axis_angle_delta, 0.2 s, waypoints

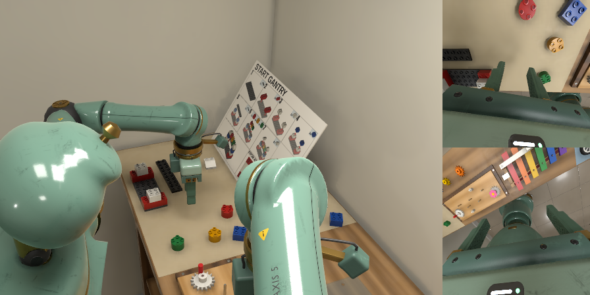R 403 -83 319, 0 0 -100, 0 -100 0, 110. L 329 494 86, 0 1 -100, 7 -100 -1, 43. Base. Camera 304 -441 821, 9 84 -54, 99 -10 1

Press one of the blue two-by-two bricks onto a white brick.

right position: 0.0 0.0 0.0
left position: 5.2 -3.3 -0.8; rotation: -0.02 -0.06 -1.00 8.0
base: 0.0 0.0 0.0
